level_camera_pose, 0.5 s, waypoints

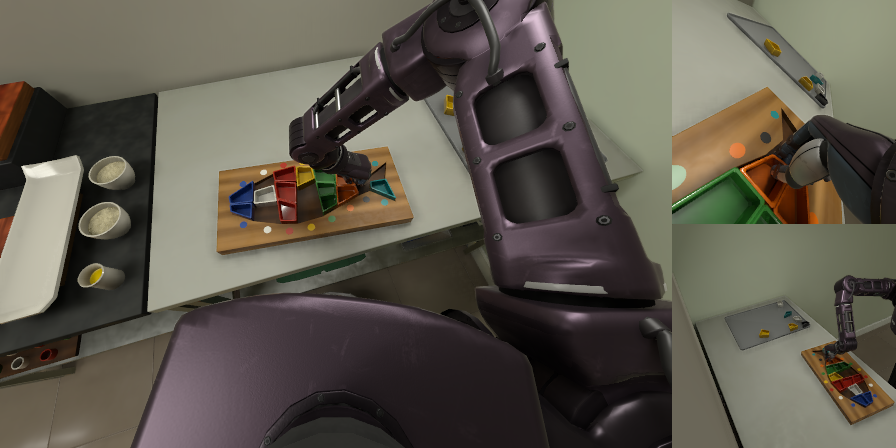R 44 468 332, 1 100 3, 97 -2 26, 4, tips 12 30 104, 19 45 106, 5 48 105, -8 36 47, -18 35 43. Base. Camera 504, 0 91 41, 100 0 0
R511617333501600503597498526004t500500500i500500500m500500500r500500500l500500500 B500500500

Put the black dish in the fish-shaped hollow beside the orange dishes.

R511615333501600503597498526014t500495500i500508498m501505501r500498506l501498505
